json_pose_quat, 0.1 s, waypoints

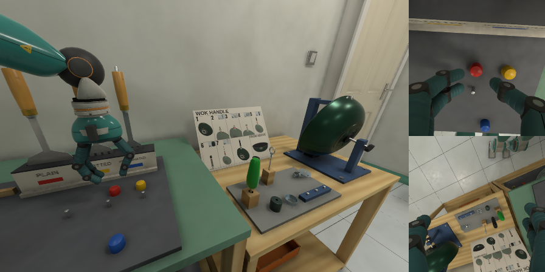R 329 -296 455, -1 0 -100, 0 100 0, 126, tips 0 -75 146, 12 74 147, -12 74 147. L 490 235 76, -1 0 -100, 37 -93 0, 35, tips 0 27 146, 12 -25 147, -12 -25 147. Base. Camera 201 0 282, 94 0 -35, 0 -100 0
{"right": {"position": [0.329, -0.296, 0.455], "rotation": [0.003, -0.001, -1.000, 0.002], "gripper": 0.126, "thumb": [0.000, -0.075, 0.146], "index": [0.012, 0.074, 0.147], "middle": [-0.012, 0.074, 0.147]}, "left": {"position": [0.490, 0.235, 0.076], "rotation": [0.000, -0.983, -0.186, 0.003], "gripper": 0.035, "thumb": [0.000, 0.027, 0.146], "index": [0.012, -0.025, 0.147], "middle": [-0.012, -0.025, 0.147]}, "base": [0.000, 0.000, 0.000]}

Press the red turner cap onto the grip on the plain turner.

{"right": {"rotation": [0.000, -0.001, -1.000, -0.001]}, "left": {"position": [0.491, 0.236, 0.070], "rotation": [0.008, -0.983, -0.186, 0.000], "middle": [-0.012, -0.026, 0.147]}}
